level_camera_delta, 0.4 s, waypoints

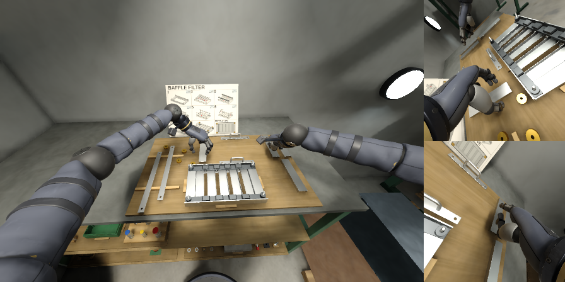R 285 475 461, 15 99 0, 4 0 100, 40, tips 26 84 90, 25 135 106, 4 143 112, -10 38 59, -21 38 54. L -56 483 485, 0 100 -5, -100 0 4, 50, tips 15 -14 124, 24 -77 125, 6 -79 125, -9 -41 66, -22 -39 59. Base. Camera 1398, 0 65 76, 100 0 0

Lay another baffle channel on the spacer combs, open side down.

R547524521500491516499t500499500i500502498m500499500r500500500l500500501 L508513524505495500488t500493499i500503499m500503499r500500499l501500499 B500500500
